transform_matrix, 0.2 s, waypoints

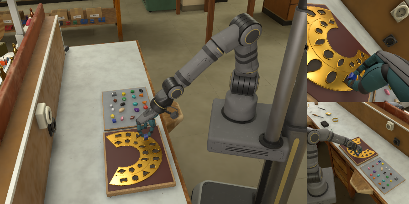R 408 255 41, 0 0 -100, 92 39 0, 5, tips 13 27 104, 13 52 106, 5 37 56. Base. Camera 155 1106 808, 20 -79 -57, -97 -23 -3
matrix: -0.392 0.920 0.005 0.408 0.920 0.392 0.001 0.255 -0.001 0.004 -1.000 0.041; gripper: 0.005; thumb: 0.013 0.027 0.104; index: 0.013 0.052 0.106; middle: 0.005 0.037 0.056
base: 0.000 0.000 0.000

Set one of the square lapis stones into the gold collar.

matrix: -0.378 0.924 0.047 0.408 0.926 0.378 0.015 0.254 -0.004 0.049 -0.999 0.033; gripper: 0.000; thumb: 0.014 0.032 0.102; index: 0.014 0.046 0.104; middle: 0.005 0.037 0.055
